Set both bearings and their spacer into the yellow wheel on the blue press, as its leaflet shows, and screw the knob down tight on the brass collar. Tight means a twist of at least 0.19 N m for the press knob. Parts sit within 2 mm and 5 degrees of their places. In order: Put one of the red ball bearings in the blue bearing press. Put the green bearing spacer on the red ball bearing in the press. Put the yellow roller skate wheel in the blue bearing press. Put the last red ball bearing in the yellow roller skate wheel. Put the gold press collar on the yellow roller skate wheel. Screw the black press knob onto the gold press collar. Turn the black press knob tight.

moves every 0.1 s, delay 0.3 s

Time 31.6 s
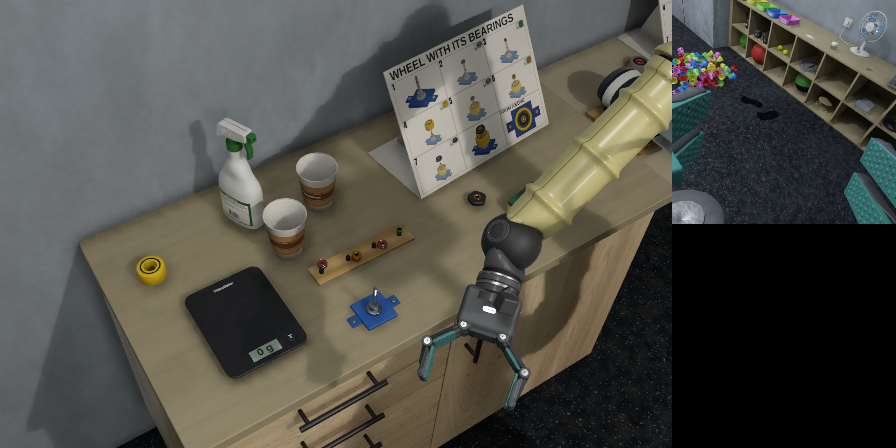C548 R544738384466541415407501538112e651645478

hold
B503500505
B511500518
B521501535
R497502501 B530501550
B536502559
R499500499 B539502565
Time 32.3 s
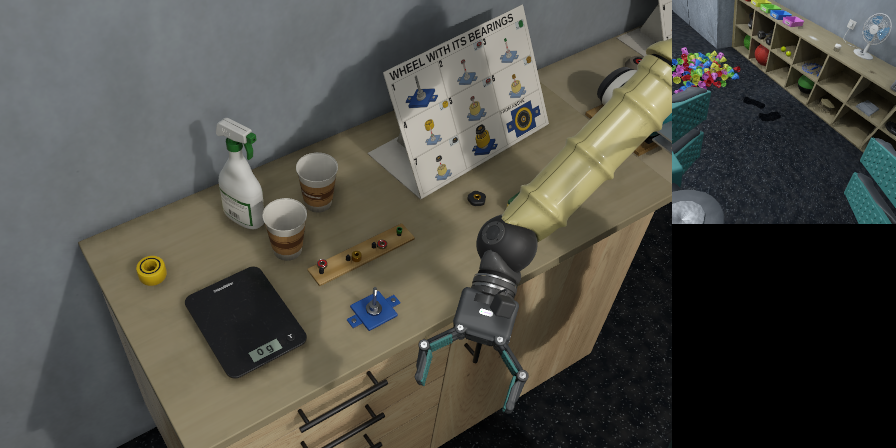C548 R542737381469541414406501535112e647645479

B540502565
B537502560
B530502550
B521501534
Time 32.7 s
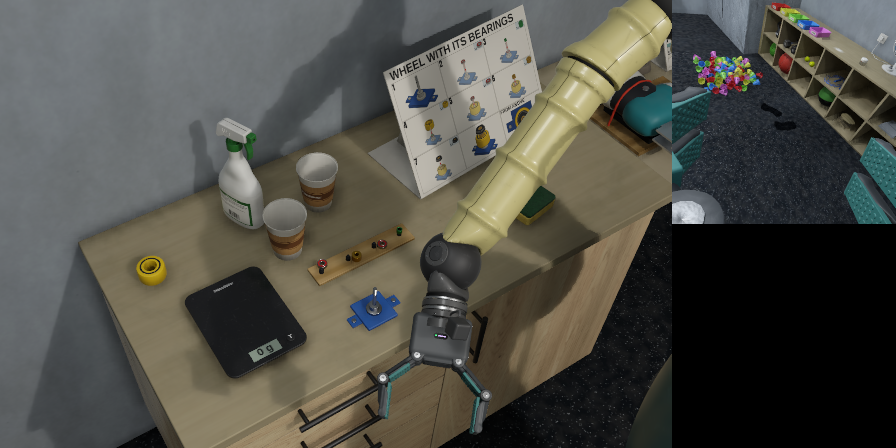C548 R529738370485541410401501517112e618645485

B511500515
R503498501
hold
hold
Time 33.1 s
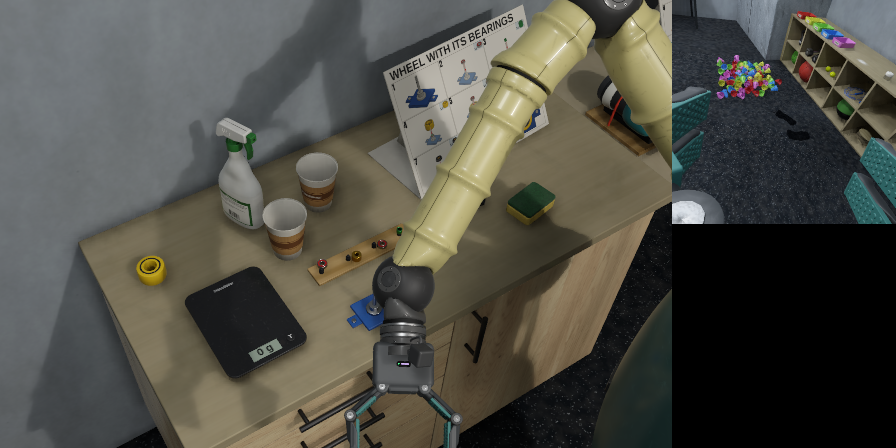C548 R521738360497541409400502504112e591645485

hold
R500503508501502499500
R501505518501505499500
R501508531502508498500
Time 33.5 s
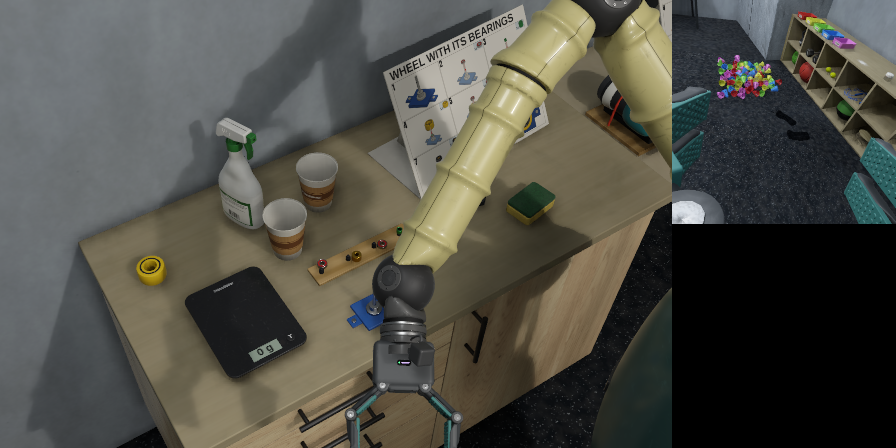C548 R521738360497541409400501504112e590645486

R500512540503509498500
R500514545504511497500
R501516548504512497500
R501516550504513497500
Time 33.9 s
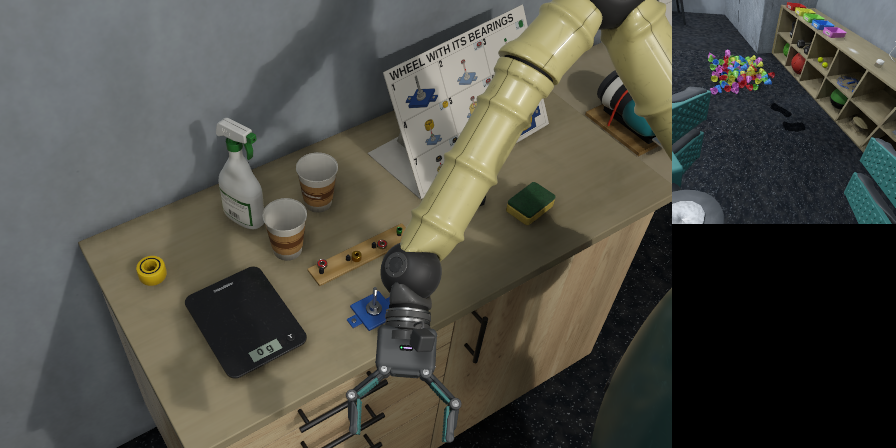C548 R521740370490543410401503513112e594645490

R500517551505513496490
R500517551505513496500
R500516549505512497484
R500516550505513497500
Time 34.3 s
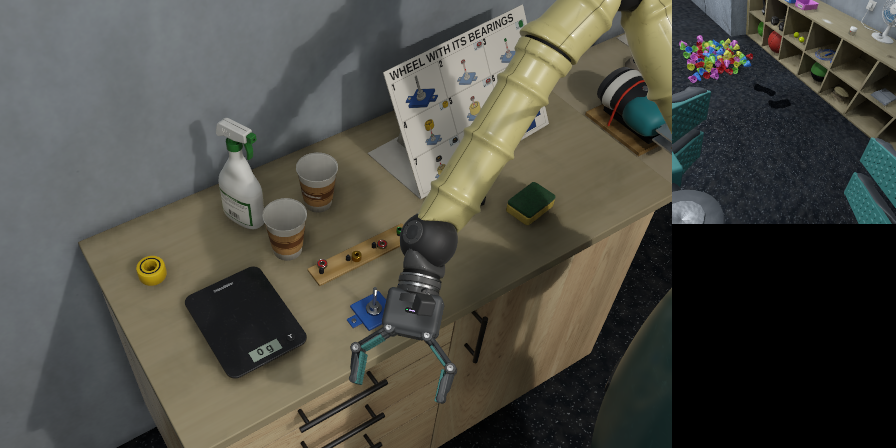C548 R521747391476548416405507531112e604645502

R501517551504513496493
R501517550504513496500
R500516550505513497493
R500516550505513497500
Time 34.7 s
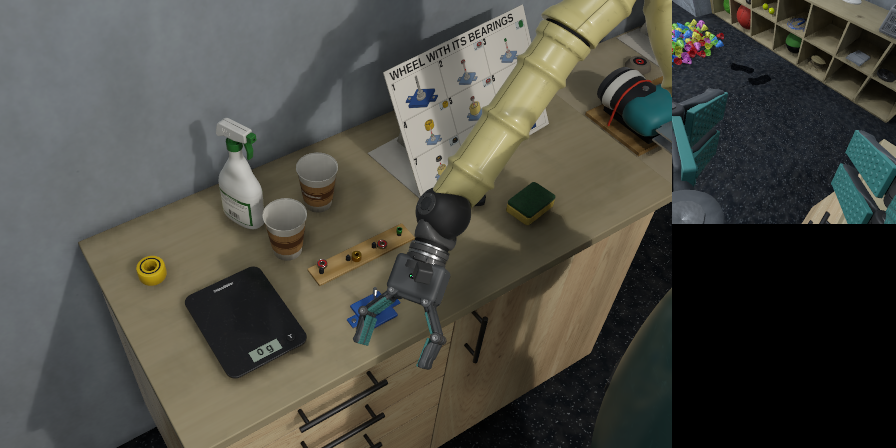C548 R521754414463555425413509549092e615644509

R500517550505512496493
R499517551505512496500
R499517550505513496493
R500517550505513497500
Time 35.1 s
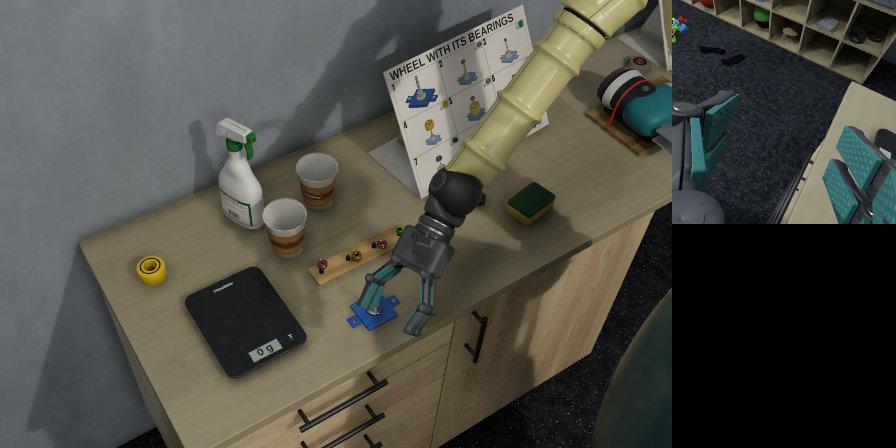C548 R521762436453561436425510565078e624644516

R500517551505513497492
R500517551505513496500
R500517550504513496492
R500517550505513497500
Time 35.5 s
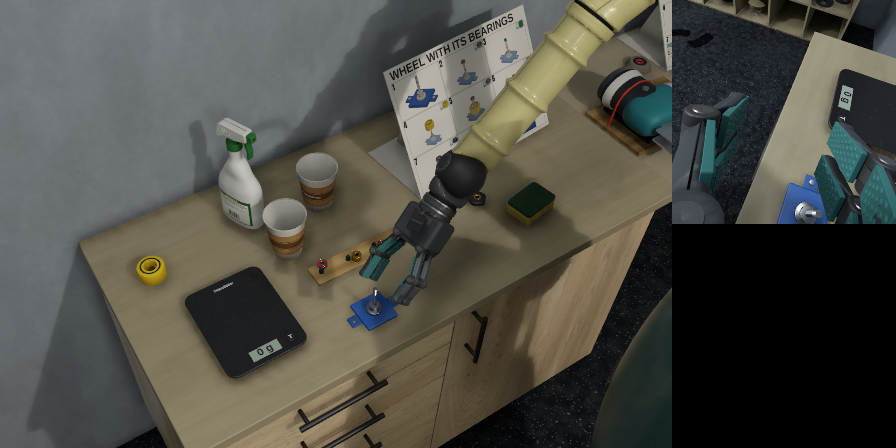C548 R521769458445567450438508578064e630645519

R500518551505513497497
R500519551504513496500
R500519549504513496500
R499517546505513497500
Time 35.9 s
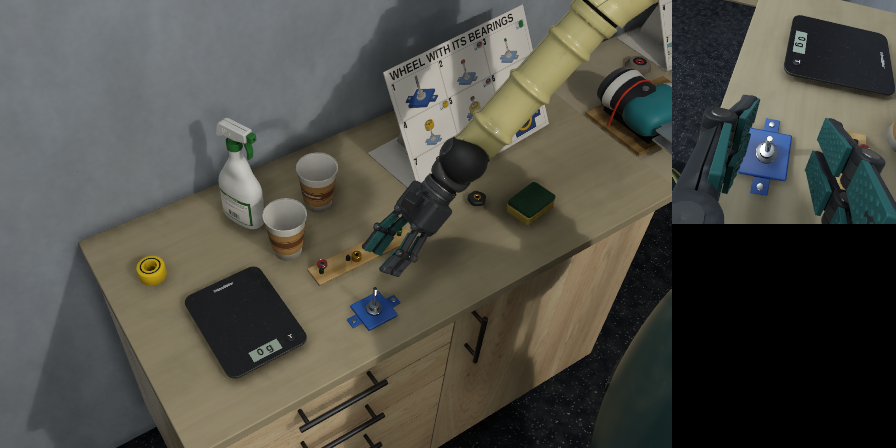C548 R521776480440572465455506589049e634647522

R500516543505511497500
R500515537504509498500
R499513527503507498500
R500510518502506499500
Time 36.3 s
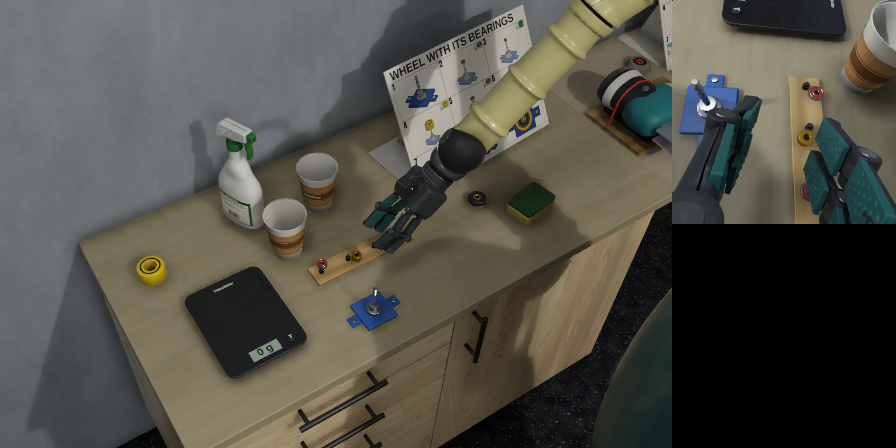C548 R522784501439576480472503596048e636650527

R500507511
R500505505
hold
R499499499501501499500
